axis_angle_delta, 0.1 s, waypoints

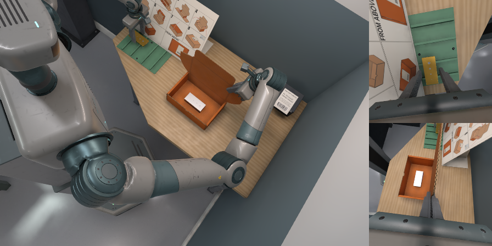R 646 -59 1059, -17 38 -91, 92 40 -1, 2. L 430 444 899, -1 0 -100, -90 -43 1, 58. Base. Camera 180 -358 2099, 20 23 -95, 89 -45 8

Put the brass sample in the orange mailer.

right position: 0.0 -0.1 0.0; rotation: 0.85 0.30 -0.43 0.3; gripper: 0.0
left position: 0.0 0.0 -1.4; rotation: 0.04 -1.00 -0.07 0.1
base: 0.0 0.0 0.0
